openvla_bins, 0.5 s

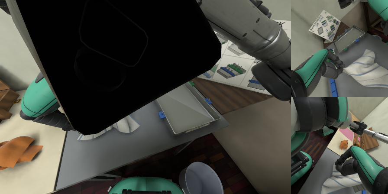R -110 55 184, 0 65 76, -96 21 -17, 0, tips 14 38 123, 22 46 124, 6 50 125, -10 41 60, -22 41 54. L -166 -94 313, 2 65 76, -96 22 -17, 0, tips 13 -40 122, 25 -48 125, 5 -54 122, -10 -43 56, -22 -42 51. Base. Head 1 32. Camera 370, -1 -65 -76

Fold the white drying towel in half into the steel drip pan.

128 128 128 128 128 128 0 128 128 128 128 128 128 128 128 128 128 128 128 128 128 128 128 128 129 128 128 128 0 128 128 128 128 128 128 128 128 128 128 128 128 128 128 128 128 128 128 128 128
